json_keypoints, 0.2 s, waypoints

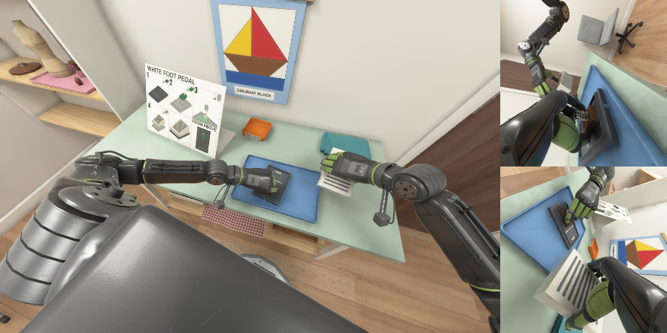R 504 -88 123, 59 -1 -81, -1 100 -1, 95, tips 15 -9 124, 21 102 124, 4 100 126, -13 100 123, -27 92 108. L 402 114 34, 62 -21 -76, -1 96 -28, 15, tips 12 -27 123, 21 -69 126, 6 -44 63, -10 -42 57, -21 -41 52. Base. Head 28 54. Camera 86 34 590, 52 27 -81, 46 -89 0
{"right": {"points": [433.2, -87.8, 219.8, 504.8, -145.8, 123.8, 503.8, -30.9, 122.3], "thumb": [14.9, -8.9, 123.7], "index": [20.6, 102.4, 124.4], "middle": [4.3, 99.6, 125.6], "ring": [-12.8, 99.6, 122.5], "little": [-26.9, 92.3, 108.0]}, "left": {"points": [328.2, 139.3, 125.6, 401.9, 130.6, 29.7, 402.3, 97.4, 39.2], "thumb": [11.7, -27.4, 123.0], "index": [20.8, -69.4, 126.5], "middle": [6.4, -44.5, 63.2], "ring": [-9.7, -42.4, 56.9], "little": [-21.4, -41.4, 51.6]}, "base": [0.0, 0.0, 0.000], "head": [0.482, 0.943]}

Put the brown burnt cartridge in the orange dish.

{"right": {"points": [434.3, -87.5, 219.6, 505.7, -138.4, 123.5, 504.8, -37.7, 122.2], "thumb": [12.5, 31.5, 126.2], "index": [20.3, 85.6, 127.4], "middle": [4.7, 77.0, 125.1], "ring": [-12.8, 90.5, 123.6], "little": [-27.3, 93.7, 107.2]}, "left": {"points": [327.9, 134.2, 129.9, 400.3, 123.0, 34.3, 400.4, 103.4, 38.8], "thumb": [23.3, -49.2, 115.8], "index": [20.1, -36.4, 113.0], "middle": [6.4, -44.5, 63.9], "ring": [-10.7, -43.4, 56.1], "little": [-21.0, -41.3, 51.5]}, "base": [0.0, 0.1, 0.000], "head": [0.481, 0.943]}
